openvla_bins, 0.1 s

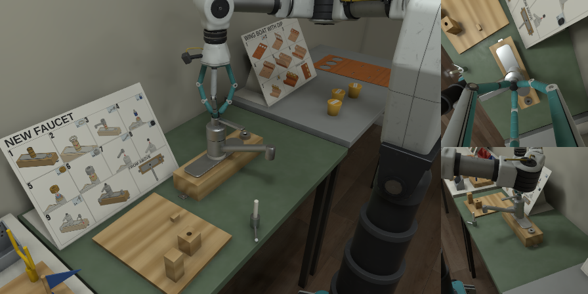R -13 -102 1046, 0 84 54, 9 -54 84, 17, tips 0 -17 199, 12 6 199, -12 7 199. Base. Camera 718, 0 -83 -56

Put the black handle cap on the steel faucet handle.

128 128 128 128 128 128 27 128 127 128 128 128 128 128 128 128 128 128 128
